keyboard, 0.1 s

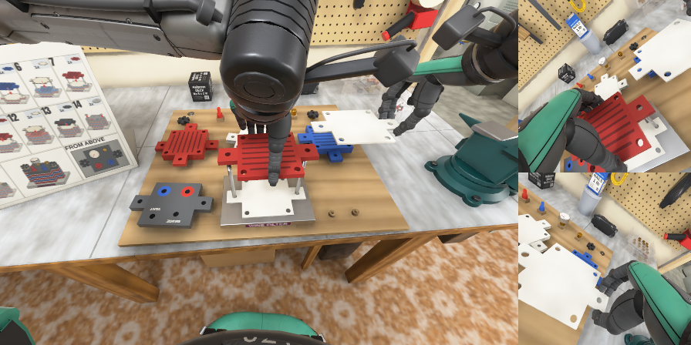R 259 223 326, -6 100 2, -7 -3 100, 27, tips 15 24 124, 23 67 125, 7 66 125, -10 43 56, -22 41 51. L 16 228 248, 1 100 1, 6 1 -100, 96, tips 15 12 123, 21 -105 124, 4 -105 126, -13 -104 121, -28 -100 105. Base. Head 3 44. Camera 387, 0 75 66, 100 0 0

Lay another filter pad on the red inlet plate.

R> x15 L> f1 x9
